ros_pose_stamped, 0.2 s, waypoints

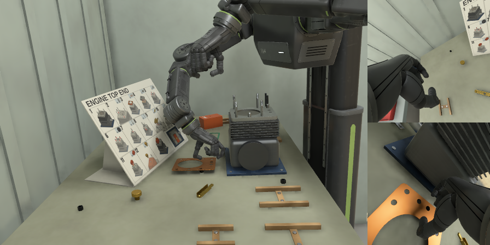R 379 29 760, 4 9 -100, -93 38 -1, 31, tips 12 9 91, 13 69 91, 5 37 62, -8 34 56, -18 33 50. L 453 271 1071, 0 0 -100, -100 0 0, 14, tips 14 -21 91, 14 -58 91, 5 -37 63, -8 -33 56, -18 -33 50. Base. Camera 686 988 1184, -22 -94 -27, -96 25 -8
right_pose: {position: {x: 0.3787, y: 0.0287, z: 0.7596}, orientation: {x: -0.557, y: 0.829, z: 0.024, w: 0.042}}
right_gripper: {position: 0.0312}
right_thumb: {thumb_x: 0.0123, thumb_y: 0.0091, thumb_z: 0.0912}
right_index: {index_x: 0.0130, index_y: 0.0691, index_z: 0.0910}
right_middle: {middle_x: 0.0052, middle_y: 0.0367, middle_z: 0.0624}
right_ring: {ring_x: -0.0085, ring_y: 0.0338, ring_z: 0.0556}
right_little: {little_x: -0.0181, little_y: 0.0329, little_z: 0.0500}
left_pose: {position: {x: 0.4530, y: 0.2708, z: 1.0714}, orientation: {x: 0.707, y: -0.708, z: 0.002, w: 0.001}}
left_gripper: {position: 0.0137}
left_thumb: {thumb_x: 0.0138, thumb_y: -0.0210, thumb_z: 0.0907}
left_index: {index_x: 0.0142, index_y: -0.0578, index_z: 0.0915}
left_middle: {middle_x: 0.0055, middle_y: -0.0367, middle_z: 0.0625}
left_ring: {ring_x: -0.0084, ring_y: -0.0335, ring_z: 0.0556}
left_little: {little_x: -0.0181, little_y: -0.0327, little_z: 0.0498}
base: {forward: 0.0000, left: 0.0000, turn_left: 0.000}

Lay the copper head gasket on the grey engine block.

right_pose: {position: {x: 0.3816, y: 0.0275, z: 0.7460}, orientation: {x: -0.557, y: 0.829, z: 0.023, w: 0.042}}
right_gripper: {position: 0.0314}
right_thumb: {thumb_x: 0.0123, thumb_y: 0.0089, thumb_z: 0.0912}
right_index: {index_x: 0.0130, index_y: 0.0692, index_z: 0.0910}
right_middle: {middle_x: 0.0052, middle_y: 0.0367, middle_z: 0.0625}
right_ring: {ring_x: -0.0085, ring_y: 0.0338, ring_z: 0.0557}
right_little: {little_x: -0.0176, little_y: 0.0330, little_z: 0.0497}
left_pose: {position: {x: 0.4530, y: 0.2711, z: 1.0713}, orientation: {x: 0.707, y: -0.708, z: 0.002, w: 0.001}}
left_gripper: {position: 0.0141}
left_thumb: {thumb_x: 0.0138, thumb_y: -0.0211, thumb_z: 0.0907}
left_middle: {middle_x: 0.0055, middle_y: -0.0364, middle_z: 0.0619}
left_ring: {ring_x: -0.0084, ring_y: -0.0335, ring_z: 0.0557}
left_little: {little_x: -0.0177, little_y: -0.0328, little_z: 0.0490}
base: {forward: 0.0002, left: 0.0000, turn_left: 0.000}
